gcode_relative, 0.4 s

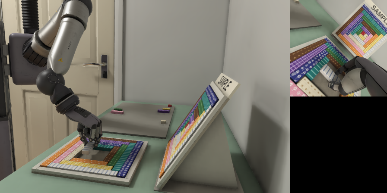R 170 -555 43, 7 10 -99, 79 -62 -1, 8, tips 13 25 105, 14 52 106, 5 38 53, -9 36 47. Base. Camera 18 -1165 302, 46 87 -19, 89 -46 3

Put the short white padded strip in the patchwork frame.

G91 G1 X0.1 Y-0.1 Z-1.9 A0.0 B0.0 C0.0 S0.0
